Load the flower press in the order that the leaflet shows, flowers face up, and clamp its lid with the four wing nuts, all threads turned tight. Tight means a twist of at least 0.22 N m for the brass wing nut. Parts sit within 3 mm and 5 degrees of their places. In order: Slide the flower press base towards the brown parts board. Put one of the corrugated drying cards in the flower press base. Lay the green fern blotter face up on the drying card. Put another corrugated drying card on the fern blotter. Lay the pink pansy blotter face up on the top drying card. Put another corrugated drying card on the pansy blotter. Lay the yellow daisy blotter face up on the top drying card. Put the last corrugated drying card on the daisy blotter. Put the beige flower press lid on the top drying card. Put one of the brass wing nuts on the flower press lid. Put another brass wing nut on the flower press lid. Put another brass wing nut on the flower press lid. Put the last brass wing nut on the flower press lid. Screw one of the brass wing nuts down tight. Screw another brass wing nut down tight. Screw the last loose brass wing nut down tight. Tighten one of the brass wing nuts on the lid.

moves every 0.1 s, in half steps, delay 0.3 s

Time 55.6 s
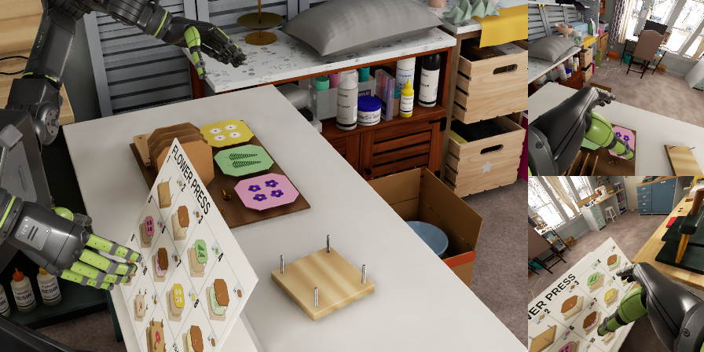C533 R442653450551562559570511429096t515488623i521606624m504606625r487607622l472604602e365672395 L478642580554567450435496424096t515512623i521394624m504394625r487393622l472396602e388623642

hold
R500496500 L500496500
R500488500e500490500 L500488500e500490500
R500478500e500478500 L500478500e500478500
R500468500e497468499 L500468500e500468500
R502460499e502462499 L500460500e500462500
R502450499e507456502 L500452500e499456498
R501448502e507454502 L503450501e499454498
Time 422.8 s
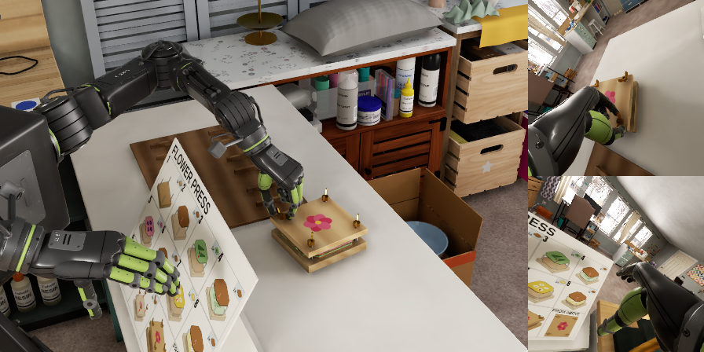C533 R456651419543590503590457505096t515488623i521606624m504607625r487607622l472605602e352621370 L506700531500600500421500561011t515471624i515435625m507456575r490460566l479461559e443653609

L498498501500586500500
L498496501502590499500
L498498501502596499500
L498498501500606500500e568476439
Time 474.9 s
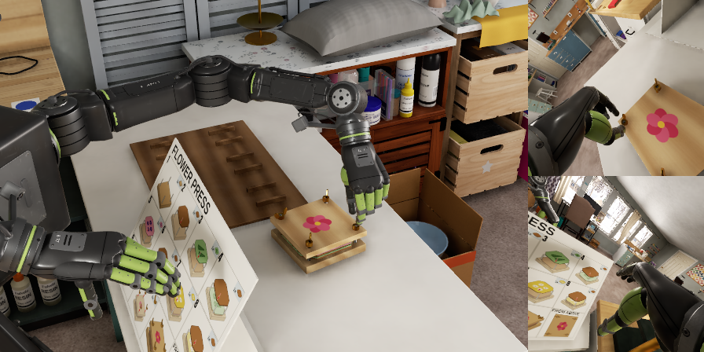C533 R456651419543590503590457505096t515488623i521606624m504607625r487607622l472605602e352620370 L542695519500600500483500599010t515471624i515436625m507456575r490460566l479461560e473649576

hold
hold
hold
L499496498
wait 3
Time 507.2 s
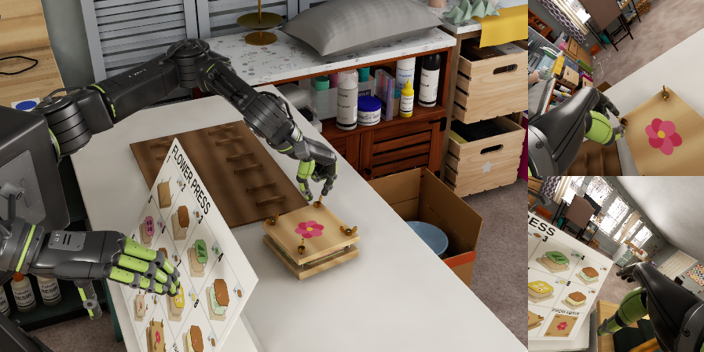C533 R456651419543590503590457505096t515488623i521606624m504607625r487607622l472605602e352620371 L525695539501600499429500429010t515471624i515435625m506457574r490460566l479461560e464644589

L496498501501408502500e530468427
L498494501500452500500
L496496501500486500500
hold
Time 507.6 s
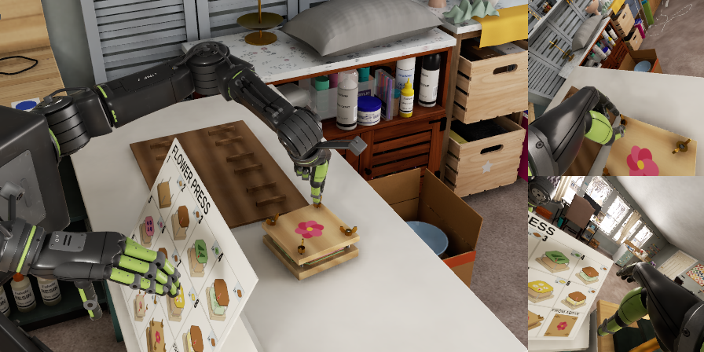C533 R456651419543590503590457505096t515488623i521606624m504607625r487607622l472605602e352620371 L526695538500600500488500401010t515471624i515435625m506457574r490460566l479461560e474639572

L498498501
hold
hold
hold
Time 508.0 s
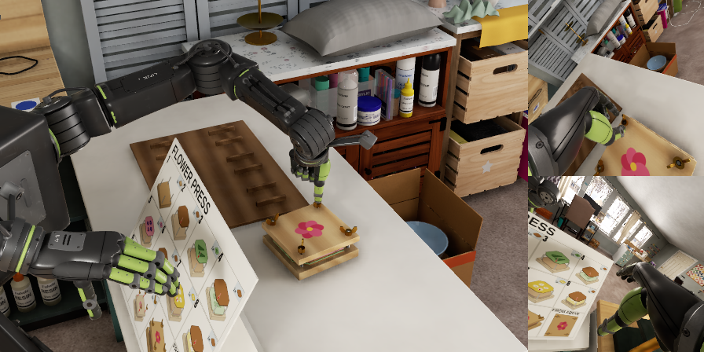C533 R456651419543590503590457505096t515488623i521606624m504607625r487607622l472605602e352620371 L525695539500600500495500400010t515471624i515435625m506457574r490460566l479461560e474638571

hold
L498514501
L497528503500508500500
L497524503500546500500
L498508501500588500500e470496561
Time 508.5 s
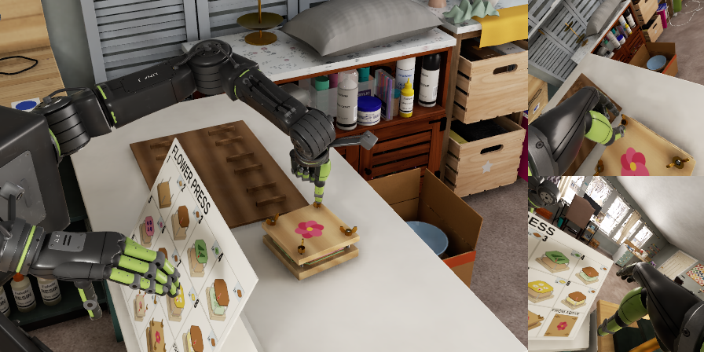C533 R456651419543590503590457505096t515488623i521606624m504607625r487607622l472605602e352620371 L526695539500600500494500400010t515471624i515435625m506457574r490460566l479461560e474639570

L496500499498608501500e457498578
L495498497498612501500
L495500497500612500500t499499501
L496500499500612500500
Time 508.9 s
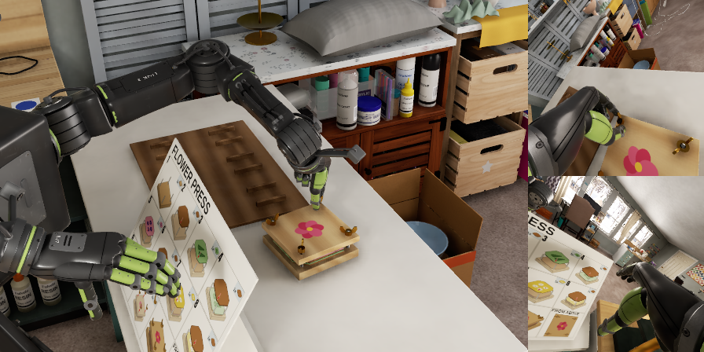C533 R456651419543590503590457505096t515488623i521606624m504607625r487607622l472605602e352620371 L526700539500600500453500412011t516472624i515435626m506457574r490460566l479461560e469639582

L496498499498608501500
L496498499498604501500t499499500
L497498499497594499500i501502499
L498498501497586499500t500500499i501503499
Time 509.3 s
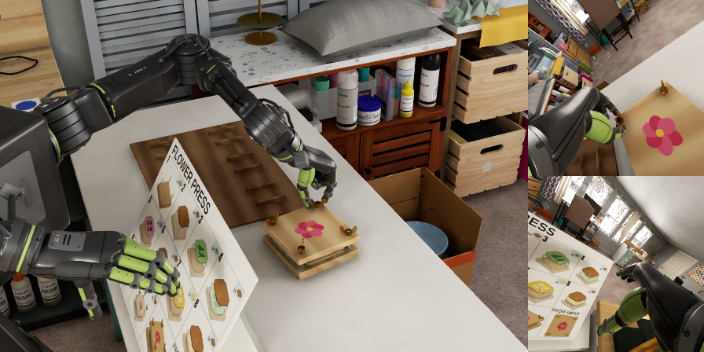C533 R456651419543590503590457505096t515488623i521606624m504607625r487607622l472605602e352620371 L525700539499600501403500475011t516471625i515434626m506457574r490460566l479461560e456646599

L498498501498580501500
L498498501500580500500i500503500
L498498501500580500500i500504499e506492492
L499498503500580500500
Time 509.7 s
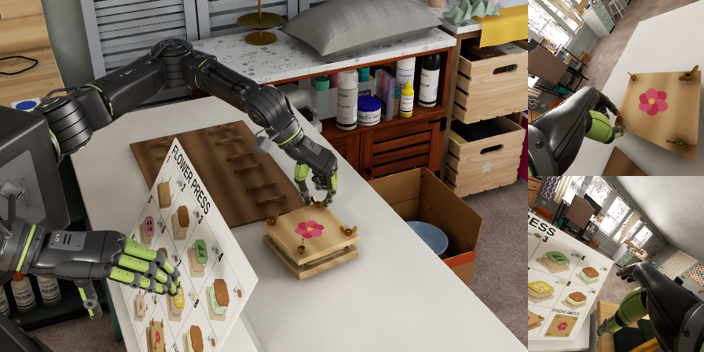C533 R456651419543590503590457505096t515488623i521606624m504607625r487607622l472605602e352620371 L525700539500600501409500542010t515470624i515434625m506457574r490460566l479461560e449650605

L501496502499582498500
L498498501500586500500e538502468
L498496501500594500500
L498498501501602502500
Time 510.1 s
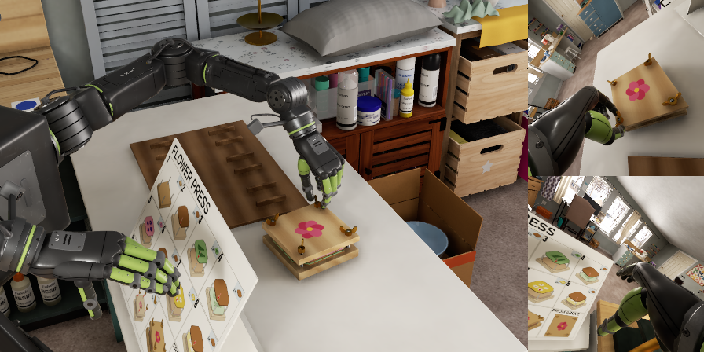C533 R456651419543590503590457505096t515488623i521606624m504607625r487607622l472605602e352620371 L525700540500600501448499586010t515471624i515435625m506457574r490460566l479461560e453648602

L497492499500552500500i501504500
L495484497500466500500
L494478500499414498500
L494476500499404498500
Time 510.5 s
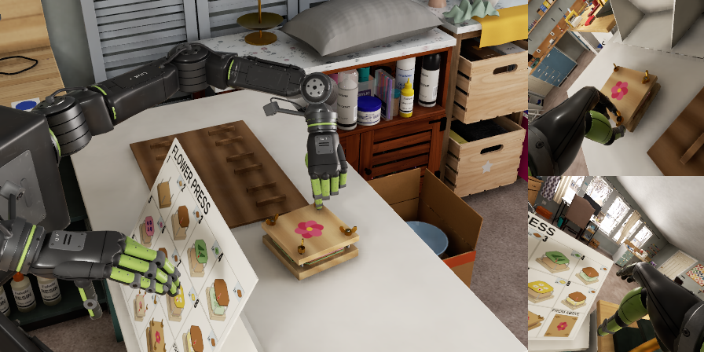C533 R456651419543590503590457505096t515488623i521606624m504607625r487607622l472605602e352620371 L526700539499600500513500599010t515471624i515435625m506457574r490460566l479461560e463649592

L497478497499408498500
L500486494499414498500i499498500
L498494494499416498500i499497500
L499498496499416498500
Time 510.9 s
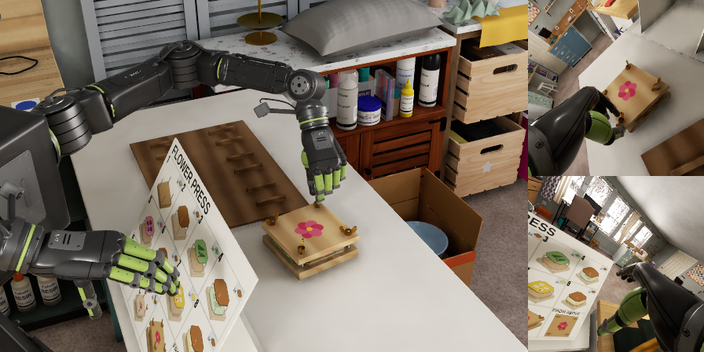C533 R456651419543590503590457505096t515488623i521606624m504607625r487607622l472605602e352620371 L525696540499600501457499590008t515471624i516438625m506457574r490460566l479461560e452650602

L499496496499416498500
L497496497500414500500e516486484
L499496496500406500500
L501496497500398500500
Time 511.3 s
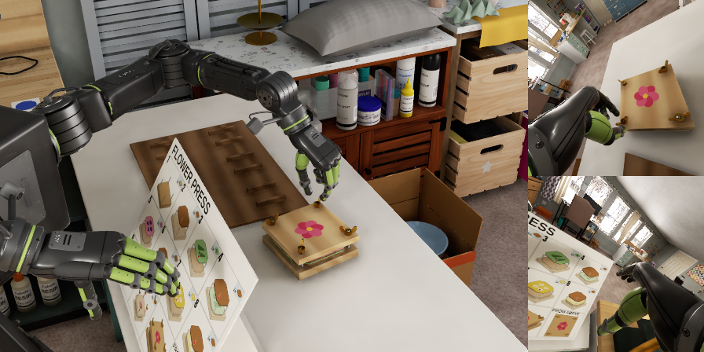C533 R456651419543590503590457505096t515488623i521606624m504607625r487607622l472605602e352620371 L525695539500600501412500547009t515471624i515436625m506457574r490460566l479461560e449650605

L501498497500392500500
L501498497502390499500e567470424
L500498500503388501500e566464414
L501496502503386501500
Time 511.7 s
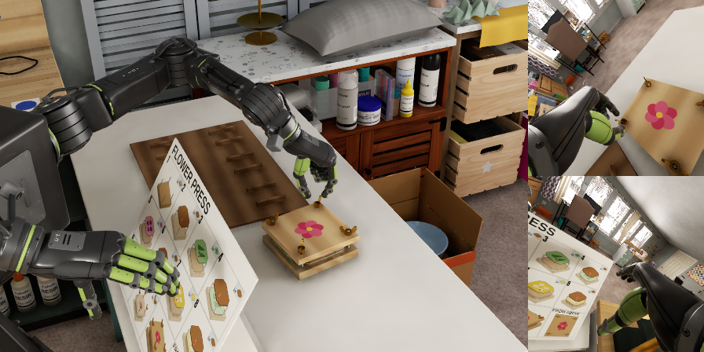C533 R456651419543590503590457505096t515488623i521606624m504607625r487607622l472605602e352620371 L525695539500600499405500468009t515471624i515436625m506457574r490460566l479461560e458646597

L501496502502386499500e552478411
L498498501503388501500e543474409
L497496499503420501500e526476434
L497494499500464500500
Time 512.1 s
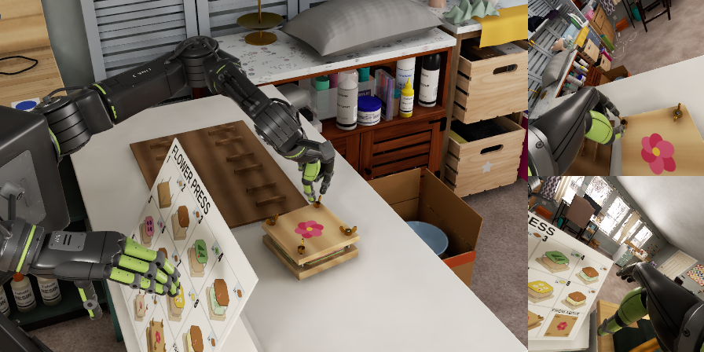C533 R456651419543590503590457505096t515488623i521606624m504607625r487607622l472605602e352620371 L526695539501600499450500413009t515471624i515436625m506457574r490460566l479461560e471640579

hold
hold
hold
hold
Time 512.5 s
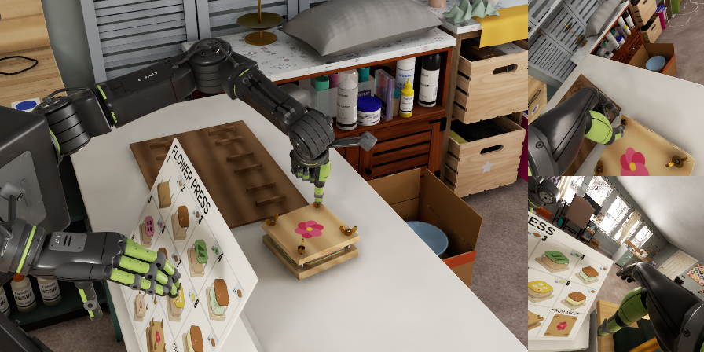C533 R456651419543590503590457505096t515488623i521606624m504607625r487607622l472605602e352620371 L525695539500600500495500400009t515471624i515436625m506457574r490460566l479461560e474637571

hold
hold
hold
hold
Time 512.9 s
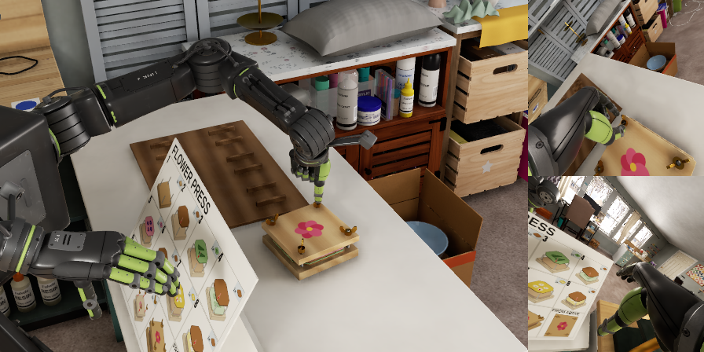C533 R456651419543590503590457505096t515488623i521606624m504607625r487607622l472605602e352620371 L526695539500600500494500400009t515471624i515436625m506457574r490460566l479461560e474637571

L496500501500488500500
L496504501502480499500e505494484
L498514501502484499500e503490484
L497522499500502500500e501496496
L496518499498546501500e488496527
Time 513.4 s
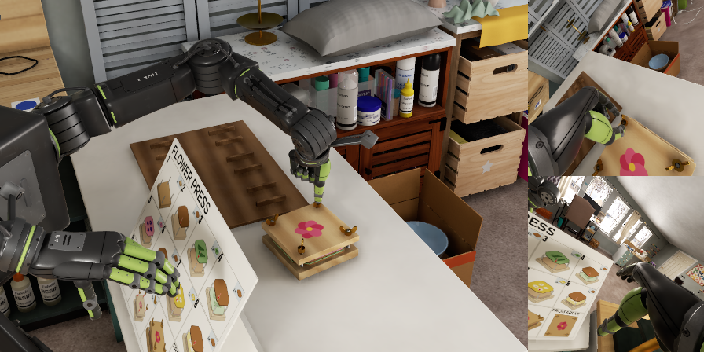C533 R456651419543590503590457505096t515488623i521606624m504607625r487607622l472605602e352620371 L525696539500600501503501400009t515471624i515436625m506457574r490460566l479461560e475637569

L496508501498592501500e473504564
L496500501500612500500
L496500499500614500500
L496502499498616501500
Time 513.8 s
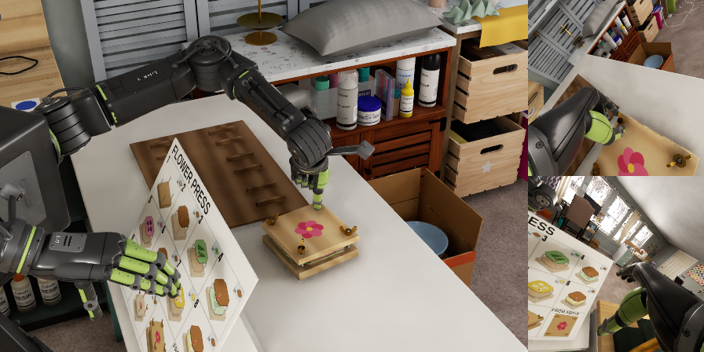C533 R456651419543590503590457505096t515488623i521606624m504607625r487607622l472605602e352620371 L525700539500600500470500404010t516471624i515435625m506457574r490460566l479461560e472637575

L496500499498616501500
L497498499500612500500t498500500
L497500499500606500500i500501500
L497498499497598499500t498500501
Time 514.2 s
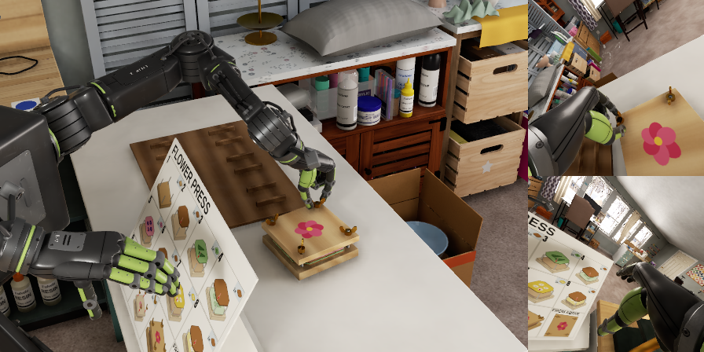C533 R456651419543590503590457505096t515488623i521606624m504607625r487607622l472605602e352620371 L525700539499600500405500469010t516471624i515434625m506457574r490460566l479461560e460642594

L497498499497588499500t500500501
L497498499497582499500t501500500
L498500501500580500500i500502500
L501498502500580500500i500502500
